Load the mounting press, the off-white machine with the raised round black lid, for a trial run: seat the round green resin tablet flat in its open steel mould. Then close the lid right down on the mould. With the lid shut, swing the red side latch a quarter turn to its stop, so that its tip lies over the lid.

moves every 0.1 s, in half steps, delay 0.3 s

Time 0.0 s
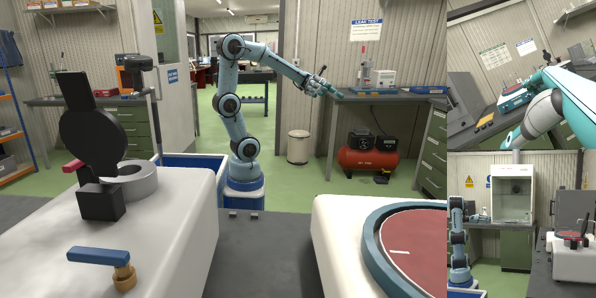C520 R610542521549534419429462441114t518487647i525624648m505625649r485625645l467623622e506495557

hold
Rm500498500
Ri497500500m500477498r500488501l500497501
Ri495500500m500448482r500451492l502474508
Ri494500499m502435454r502430465l507437495
Rm503453449r503440437l509428462
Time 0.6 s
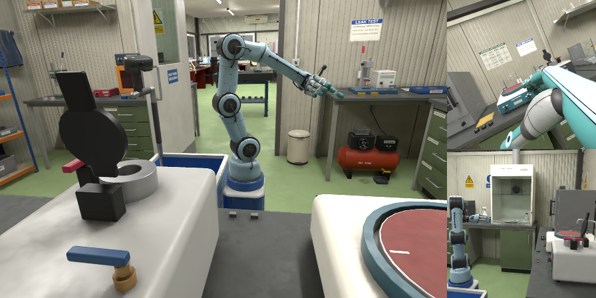C520 R610542521549534419429462441114t518487647i524624648m505619649r485623645l467622623e506495557

Rm502480463r503472444l505454445
Rm501495485l502486455
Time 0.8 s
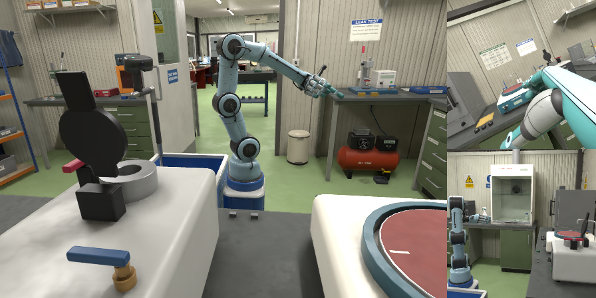C520 R610542521549534419429462441099t518487647i521623648m504585640r485592643l468607628e506495557

Rm500498492l500502483
Ri499501500m500500495r500500498l501501493
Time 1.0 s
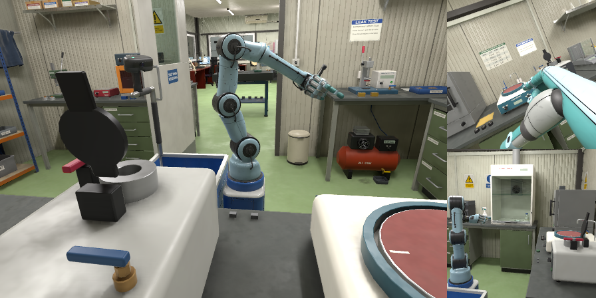C520 R610542521549534419429462441082t518487647i519620649m507554601r488549597l474549604e506495557

R497500495502502499500t500503501i499498500r500500499
R494502485504504500500t500507501i500494500
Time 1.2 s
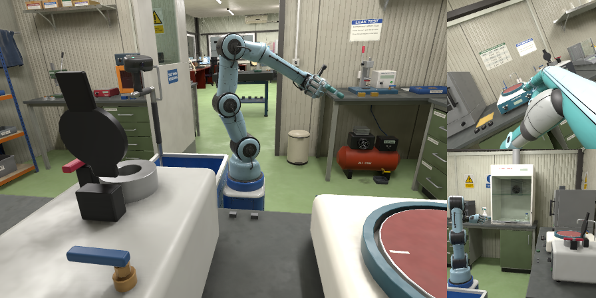C520 R610542521549534419429462441081t518487647i519619649m507552593r488548580l474546575e506495557

R485504465511508499500t500510501i500491500m500500499
R474506441518514499500t500511500i500490499
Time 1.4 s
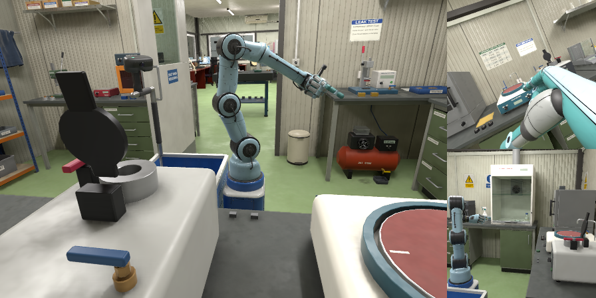C520 R610542521549534419429462441081t518487647i518619649m507552589r488548579l475547572e506495557

R462508416524520498500t500511500i500490500
R453510396531526499500t500511500i500490500
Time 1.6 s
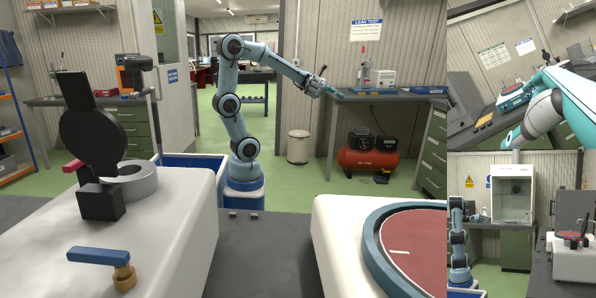C520 R609543519547535419428463442071t518494648i518613650m507552589r488548579l475547571e505495557

R449512384534530499500t500511500i500490500
R446512379536532498500t500511500i500489500
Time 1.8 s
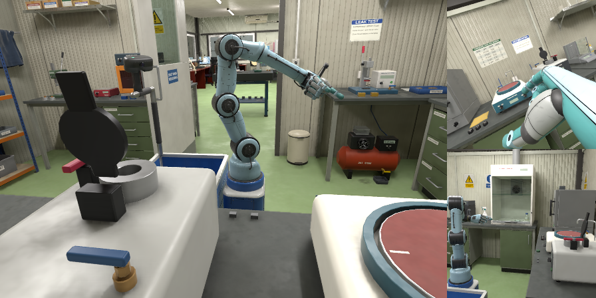C520 R607543514545539419426466443063t518499648i518608649m507552588r488548579l475547571e504495557

R445518377536532498500t500511500i500495500
R445520377536532498500t500510500i500495500
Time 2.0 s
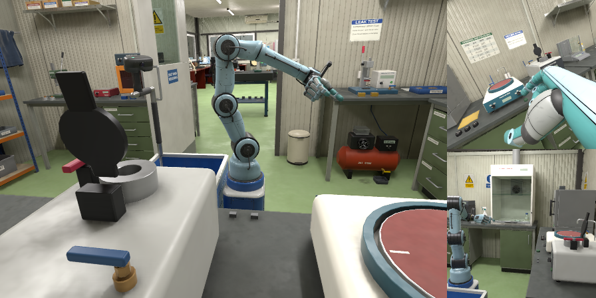C520 R603545505539546420421471445053t518506648i518601649m507552588r488548579l475547571e501495559

R445526377536532498500t500503500i500494500r500500499
R446528379537532497500t501515498i502480497m500500497r500500497l500500498
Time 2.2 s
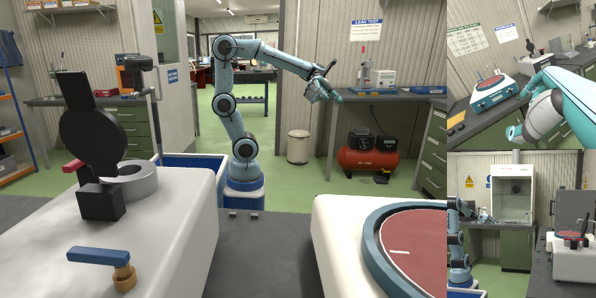C520 R599546496532554422417477450043t518513648i518595649m507552588r488548579l475547571e500495561

R446534379537532497500t499500500i500499500m500500501r501500500l500499500
R447538381535532497500t499500500m500500501r500500501l500500501
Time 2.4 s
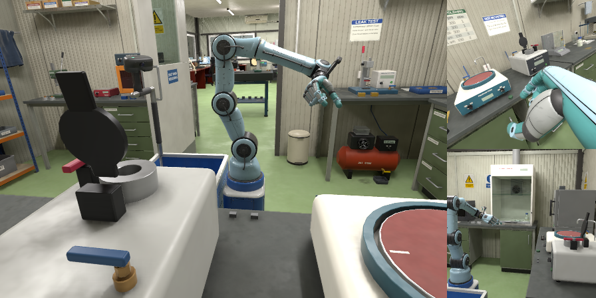C520 R594548486526561425412482455036t518519648i518593649m507552588r488548579l475547571e501495565

R447542381536532498500t500495501
R447546381536532498500t500498500
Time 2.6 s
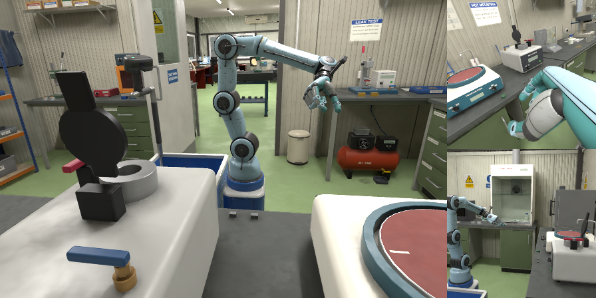C520 R589551476520569430409487462025t518524648i519582648m507552587r488548577l475547570e504494567

R447550381536532498500
R450554381536532498500
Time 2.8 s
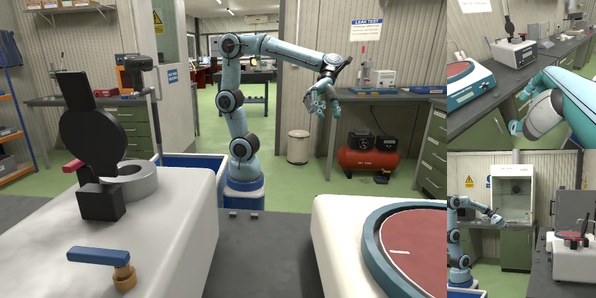C520 R585555466515576436405492469031t517522648i518589649m507552588r488548578l474546571e509494567

R452556389533530498500
R458554400531526499500
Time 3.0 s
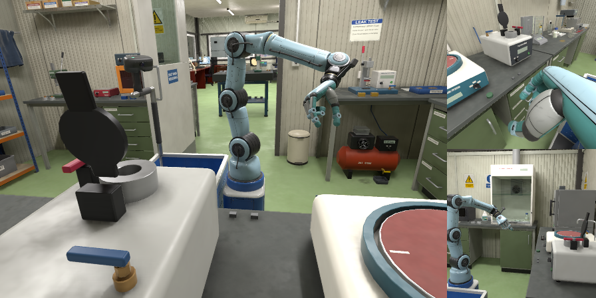C520 R580559457510582444403495477033t518521648i518590649m507552588r488548579l474547571e516493565

R464546419525522500500
R474534441516516500500
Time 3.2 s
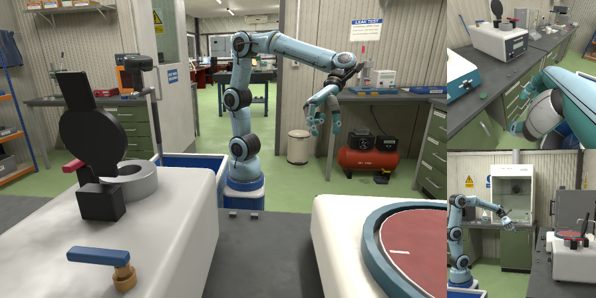C520 R576563448506588452401498485033t518520648i518590649m507552588r488548579l474547571e524493559

R483520466509510500500
hold
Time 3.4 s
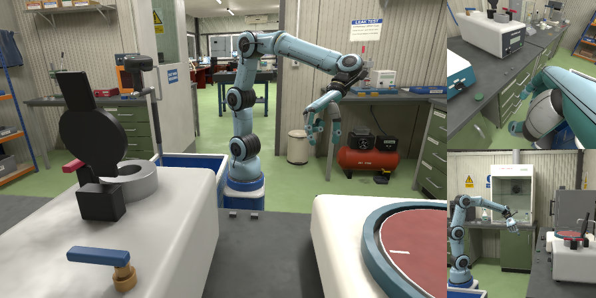C520 R572568440503592460400500492033t518520648i518591649m507552588r488548579l474547571e530493552

hold
hold
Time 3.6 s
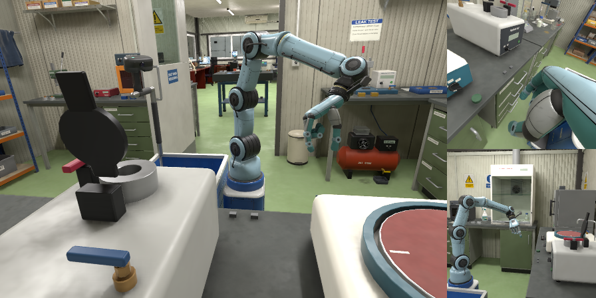C520 R570571435501594465400500497033t518520648i518591649m507552588r488548579l474547571e535495544

R499500498
R498506492
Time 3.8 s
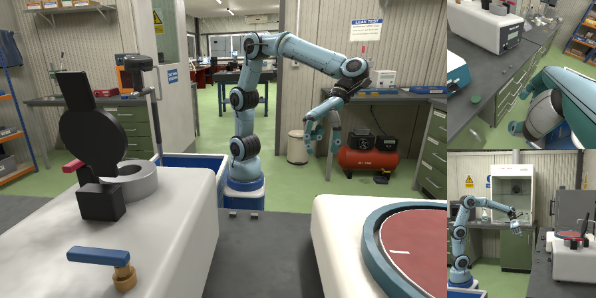C520 R569572435501594465400500498033t518520648i518591649m507552588r488548579l474547571e535495543

R496512481
R491524464
R485536444
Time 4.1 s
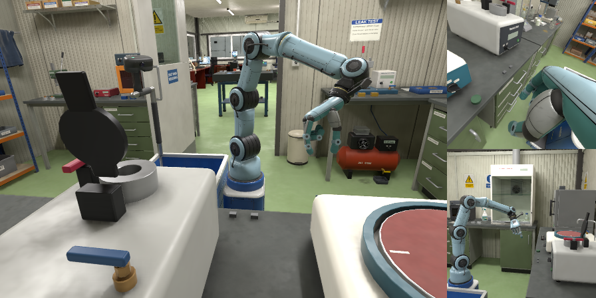C520 R569572434501594465400500498033t518520648i518591649m507552588r488548579l474547571e535495543

R478552423
R475564406
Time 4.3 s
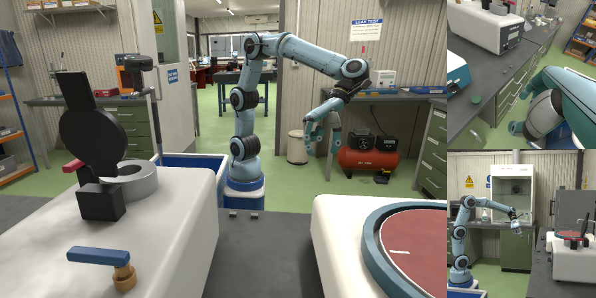C520 R569573433501594465400500498033t518520648i518591649m507552588r488548579l474547571e536495541

R473570398
R472570397
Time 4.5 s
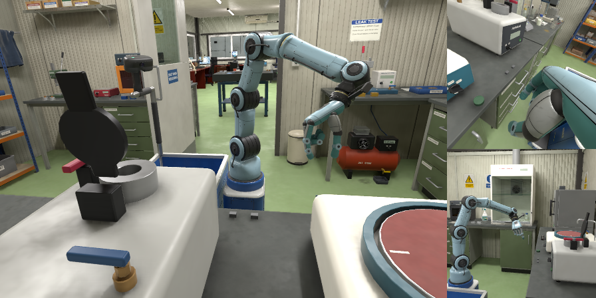C520 R568575429501594465400500498033t518520648i518591649m507552588r488548579l474547571e537496540

R474564404
R477556417
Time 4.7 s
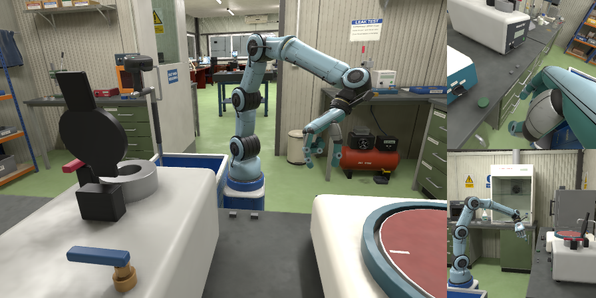C520 R566580422501594465400500498033t518520648i518591649m507552588r488548579l474547571e539497534

R483542436
R488530458
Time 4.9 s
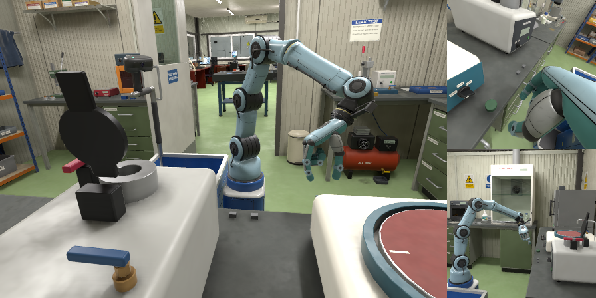C520 R564586414501594466400500498033t518520648i518591649m507552588r488548579l474547571e541500527

R494514476
hold
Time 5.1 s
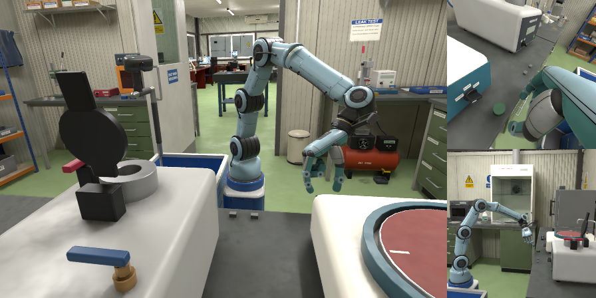C520 R562592405501594466400500498033t518520648i518591649m507552588r488548579l474547571e544503519

hold
R500500500
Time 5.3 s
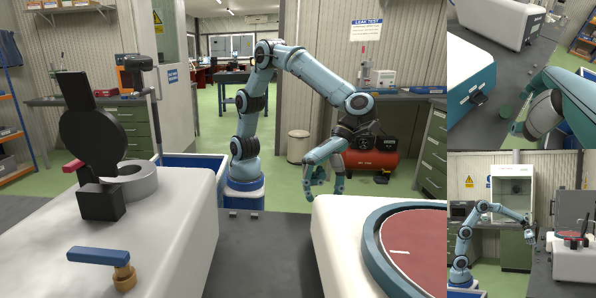C520 R561594402501594465400500498033t518520648i518591649m507552588r488548579l474547571e544504517

hold
hold
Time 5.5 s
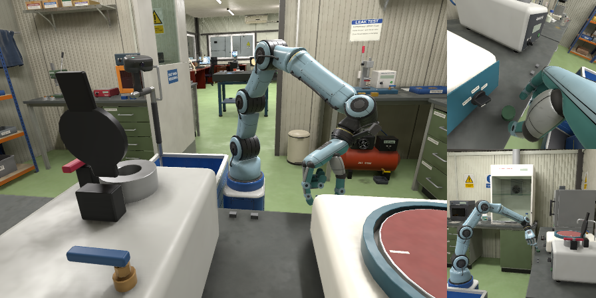C520 R560594401501594465400500498033t518520648i518591649m507552588r488548579l474547571e544504516

R500504496t500502500i500499500
R500510491t500506499i500495499m500500499r500500499l501500499
R501522481t500502500i499499500m501500500r500500499l501500500
R501530474t500502500i500498500m501500500
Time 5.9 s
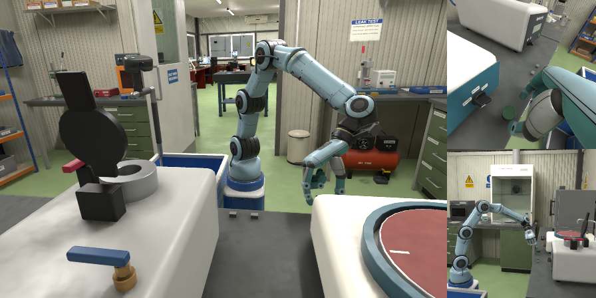C520 R560594401501594465400500498033t518520648i518591649m507552588r488548579l474547571e544504516

R501534474t501506499i501493499m500500498r500500498l500500498
R501532481t500501500i500498500m499500500r500500501l500499500
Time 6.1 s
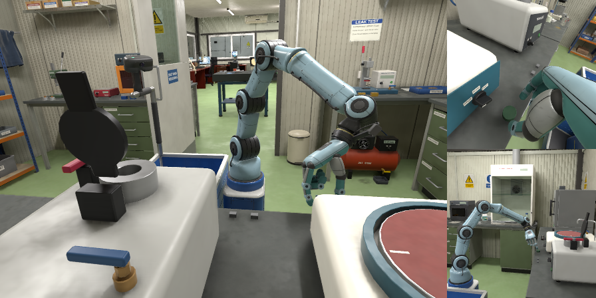C520 R560595400501594465400500498031t518522648i518589649m507552588r488548579l475547571e544505516

R500526491500500500500t500499500i500501500r500500501
R500522496t499498501i499501501l500500501
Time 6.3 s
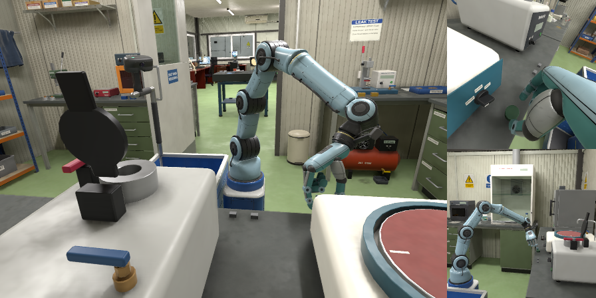C520 R561597398501594465400500498029t518523648i518589649m508552588r488548578l475547571e545506514

R499516498t500503500i500496500m500500501
R500510500t500504500
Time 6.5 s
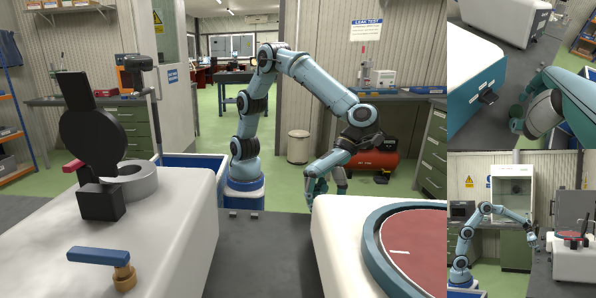C520 R561601396501594465400500498024t518527647i518585649m507552587r488548578l475546570e546507511

R500504500t500505500i500495500
Rt500504500i500496500
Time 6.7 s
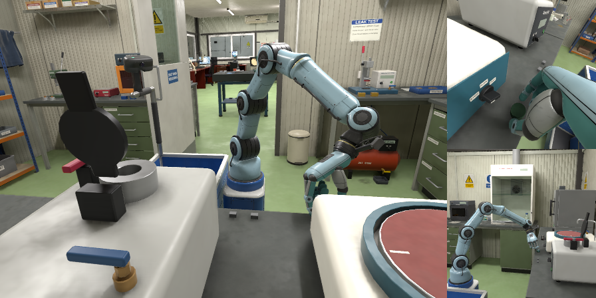C520 R561602396501594465400500498027t518525648i518587649m507552588r488548579l475546571e546508510

Ri500496500
Rt500503500i500495500
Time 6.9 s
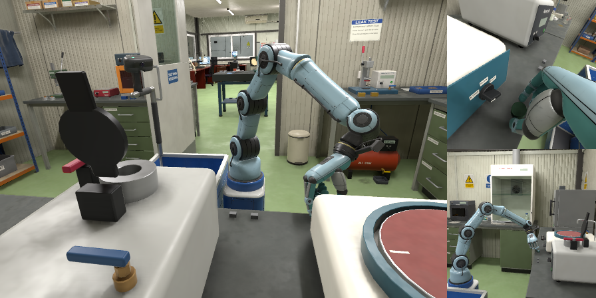C520 R561603396501594465400500498022t518528648i518583649m507551588r488548579l474546571e547508510

Rt500501500i500498500
Rt500506499i500494498m500500498r500500498l501500499
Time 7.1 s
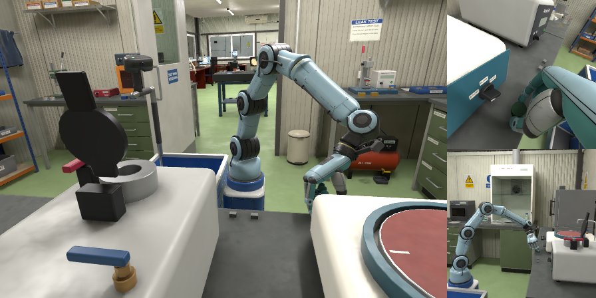C520 R561603396501594465400500498018t518530648i518581649m507551588r488548579l474546571e547508510

Rt501511498i501489497m500500496r500500496l501500497
Rt501513497i501488497
R500494500t501514497i501488497m500500496r500500496l501500497
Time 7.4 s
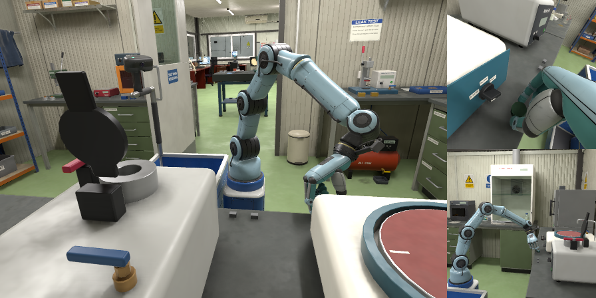C520 R561603396501594465400500498018t518530648i518580650m507551588r488548579l474546571e547508510

R500484500i502487497m500500496r500500497l501501497
R498464501m500500496r500500497
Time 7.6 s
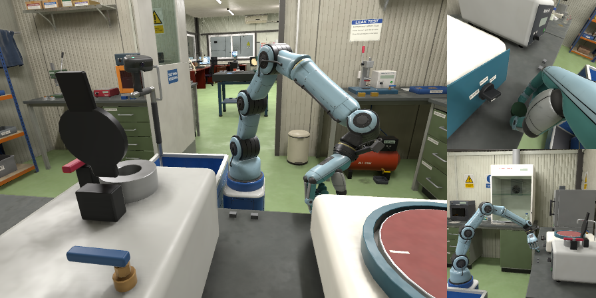C520 R561603396501594465400500498017t518531648i518578649m507552586r488548577l475547570e547508510

R497440499500502500500m500500496r500501497l500501497
R486416496500504500500
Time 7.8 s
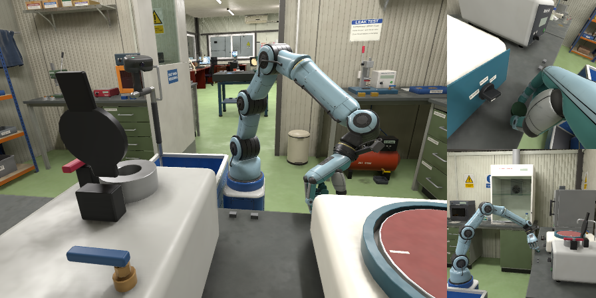C520 R561603396501594465400500498016t518532648i518578649m507552583r488548574l475547567e547508510

R475398491500506500500m500500496r500501497l500500497
R458386487
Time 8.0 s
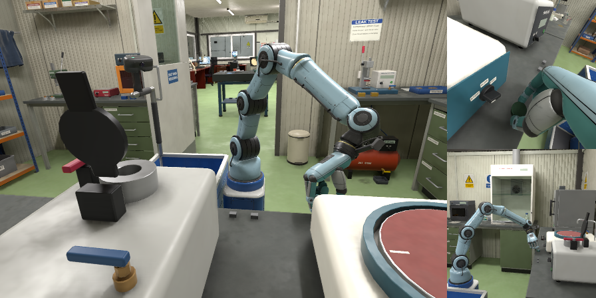C520 R561600396501594465400500498016t518532648i519578649m508552581r488548572l475547565e546507511

R449378483498506501500m500501497r499501497l500501498
R443376479
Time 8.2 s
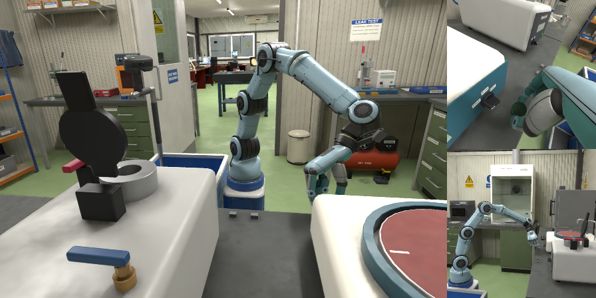C520 R560595395501594465400500499016t518532648i519578649m508552579r489548571l475548564e545506512

R440376479498506501500
R438378480500506500500m500501499r500502499l500501499
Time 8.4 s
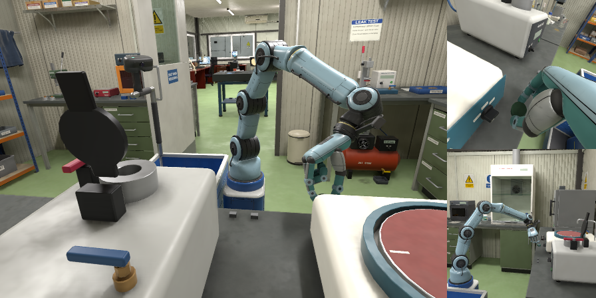C520 R557586394500594465400500501016t518532648i519578649m508552577r489549569l475548563e544505513

R435378479498506501500
R432382476498506501500
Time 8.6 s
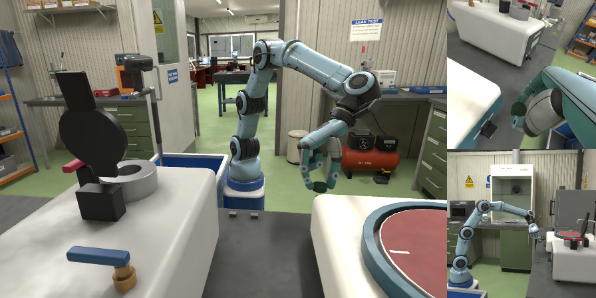C520 R553576393499594465400500502016t518532648i519578649m508553576r488549568l474549562e541503515

R424388474498506501500
R413400471498506501500
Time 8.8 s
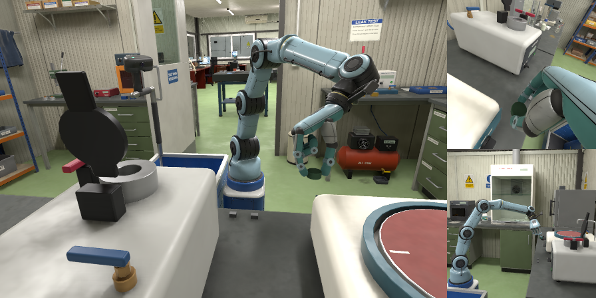C520 R546563391499594465400500504017t518532648i519578649m508553575r488550567l474549561e539502515

R401414466498506501500
R390432463498506501500
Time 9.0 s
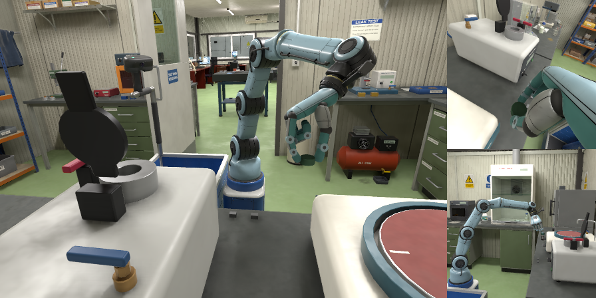C520 R542556389498593465400500505017t518532648i519578649m508554575r488551567l474550561e538502515

R381448459498508501500
R375462457
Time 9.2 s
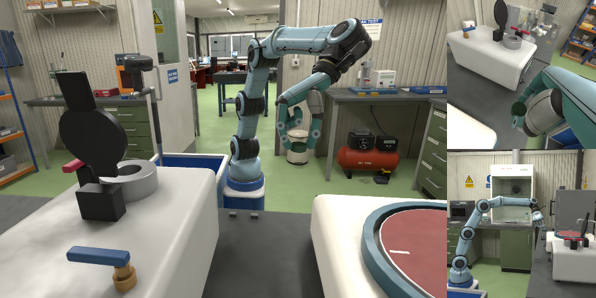C520 R535547387498593464400500507017t518532648i519578649m508554575r488551567l474550561e536502513

R372476455498506501500
R370482456498506501500
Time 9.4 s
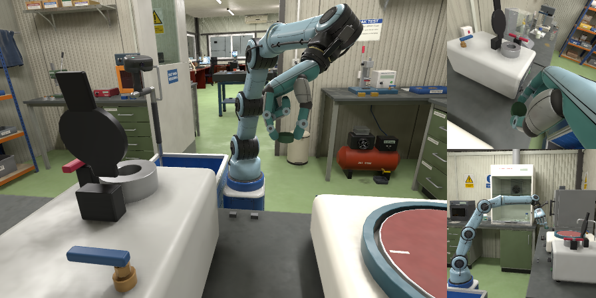C520 R527541384497593464400500508017t518532648i519578649m508554575r488551567l474550561e534503511

R370486456498506501500
R370486456498506501500
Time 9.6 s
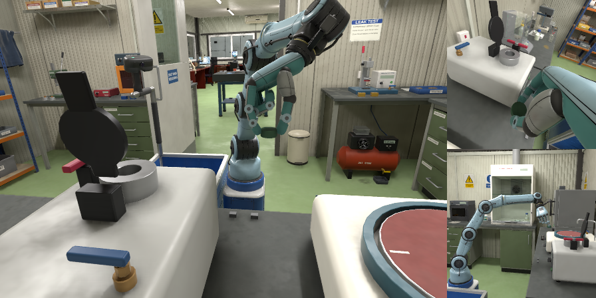C520 R516537380497593464401500510017t518532648i519578649m508554575r488551567l474550561e531504507

R370486456498506501500
R375486457498506501500
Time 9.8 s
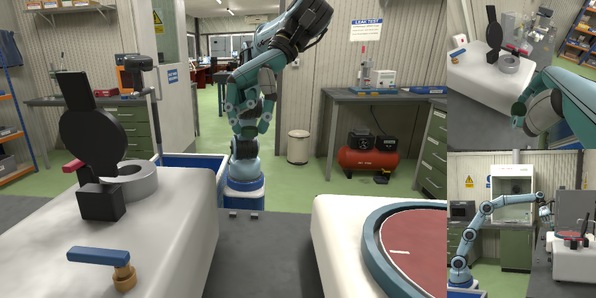C520 R503535376496593464401501512017t518532648i519578649m508554575r488551567l474550561e526506501

R389490461498506501500
R410492470
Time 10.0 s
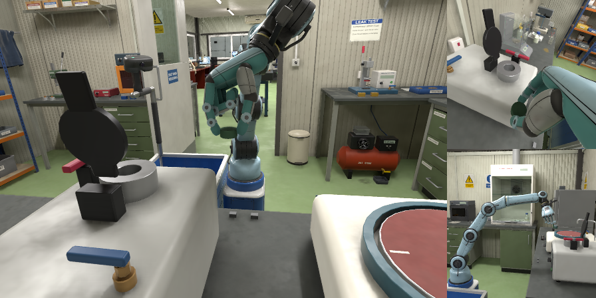C520 R495534373496593464401501513017t518532648i519578649m508554575r488551567l474550561e524508499

R435494479497504504500
R461496487
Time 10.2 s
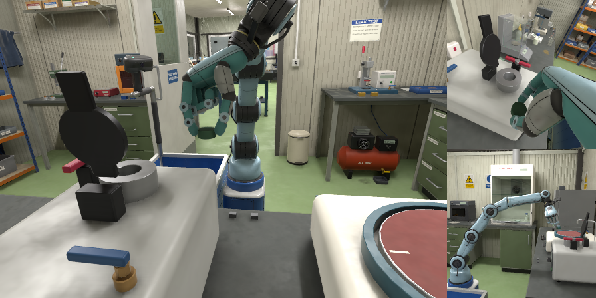C520 R485533369495593464401501515017t518532648i519578649m508554575r488551567l474550561e520511494

hold
hold
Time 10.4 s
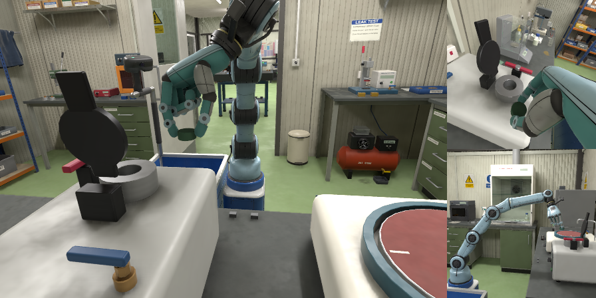C520 R476533366495593464401501516017t518532648i519578649m508554575r488551567l474550561e517514489

hold
hold
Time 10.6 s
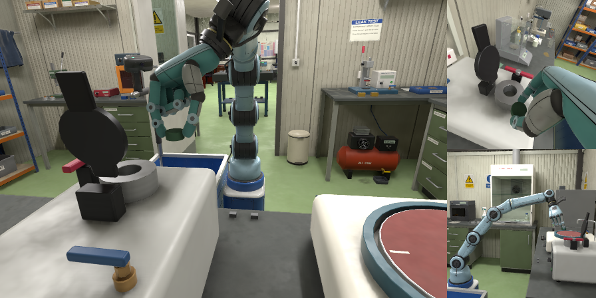C520 R472532365494593464401500517017t518532648i519578649m508554575r488551567l474550561e515516487

R500500500
R497500499
